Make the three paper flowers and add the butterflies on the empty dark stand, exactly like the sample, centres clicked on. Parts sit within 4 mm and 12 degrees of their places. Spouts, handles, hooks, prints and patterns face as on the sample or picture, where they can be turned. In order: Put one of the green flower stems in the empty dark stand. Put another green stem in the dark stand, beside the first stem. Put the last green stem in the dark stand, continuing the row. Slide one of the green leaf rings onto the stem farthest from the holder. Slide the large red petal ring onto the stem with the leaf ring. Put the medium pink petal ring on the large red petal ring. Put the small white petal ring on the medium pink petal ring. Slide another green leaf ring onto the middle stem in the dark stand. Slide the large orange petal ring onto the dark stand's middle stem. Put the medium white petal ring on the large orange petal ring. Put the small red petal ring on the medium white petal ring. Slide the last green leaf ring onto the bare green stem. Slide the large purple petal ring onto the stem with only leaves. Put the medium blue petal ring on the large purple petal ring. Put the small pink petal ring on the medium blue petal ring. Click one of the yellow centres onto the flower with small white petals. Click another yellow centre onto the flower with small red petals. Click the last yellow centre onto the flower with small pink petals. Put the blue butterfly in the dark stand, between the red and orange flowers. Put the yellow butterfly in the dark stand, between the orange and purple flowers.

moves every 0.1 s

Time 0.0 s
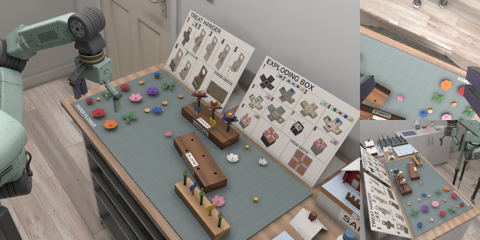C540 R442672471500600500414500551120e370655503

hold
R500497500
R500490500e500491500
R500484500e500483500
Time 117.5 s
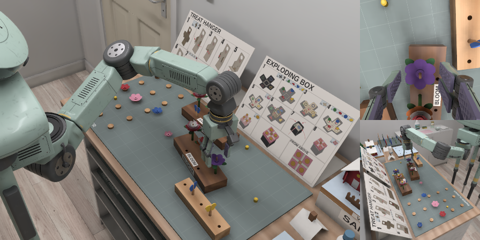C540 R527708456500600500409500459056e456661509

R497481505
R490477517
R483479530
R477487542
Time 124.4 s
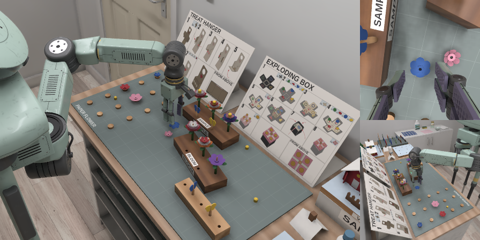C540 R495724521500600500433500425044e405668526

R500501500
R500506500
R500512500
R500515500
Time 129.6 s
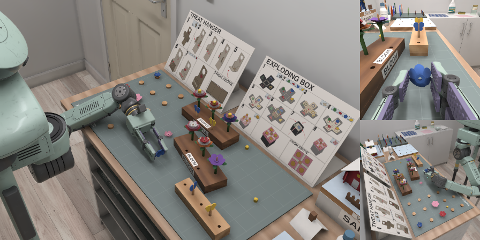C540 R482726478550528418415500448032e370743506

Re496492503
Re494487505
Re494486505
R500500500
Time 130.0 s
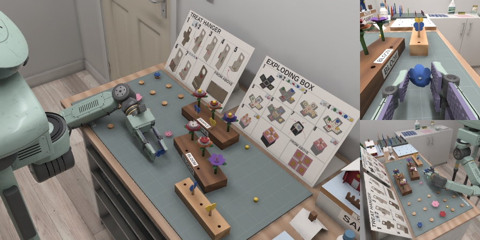C540 R482726478550528418415500448032e368739508

hold
hold
hold
Re498496501
Re493482506
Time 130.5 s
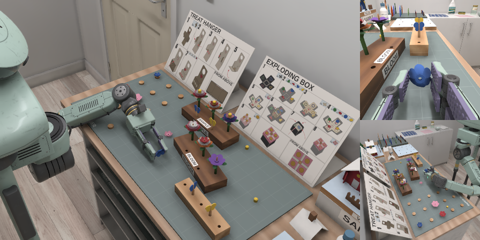C540 R482726478550528418415500448032e368738508

Re488468511
Re486461512
Re488457512
Re491458510
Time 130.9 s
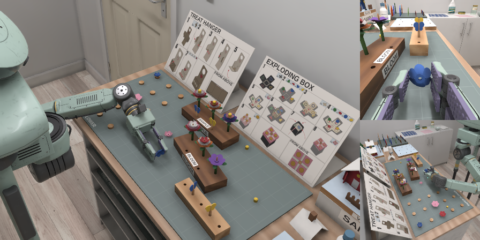C540 R482726478550528418415500448032e363723513

Re495458509
Re497457508
Re497459506
Re500461505
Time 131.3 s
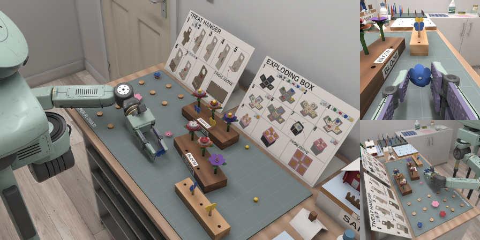C540 R482726478550528418415500448032e361706516

Re503460505
Re505459504
hold
Re503489501
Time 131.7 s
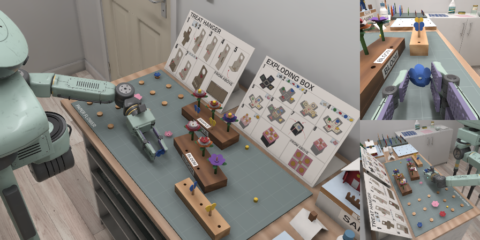C540 R482726478550528418415500448032e363691517

hold
hold
hold
R500503499499500499500
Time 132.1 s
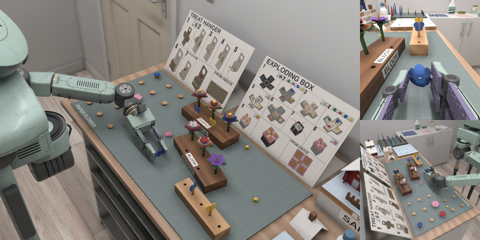C540 R482726478550528418415500448032e363690518

R500506498498501499500
R499508498497501499500
R499507498497501499500
R500506498
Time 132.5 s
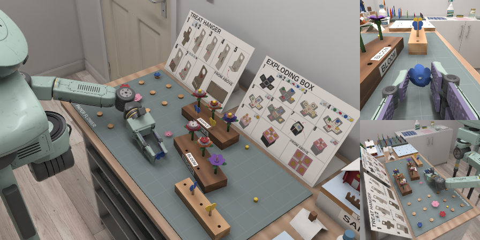C540 R482728478550524417414500449032e363695518

R500505500500500499519
R498503504
R495501508
R494500511
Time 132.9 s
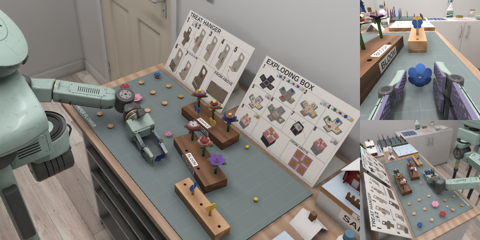C540 R481730479550523416414500449044e363696517

R493500512
R493500511
R494500510
R496500508
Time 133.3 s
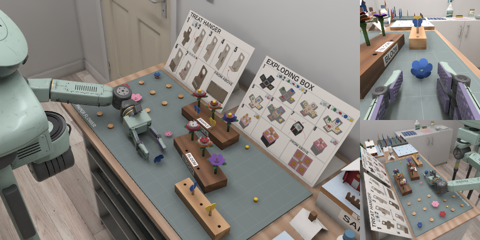C540 R478730484550523417414500449052e361696516

R497500505
hold
hold
hold
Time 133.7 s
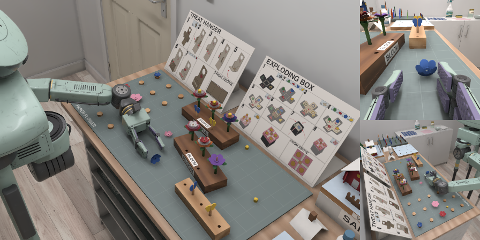C540 R477730485550523417414500449052e360696516

hold
hold
hold
hold
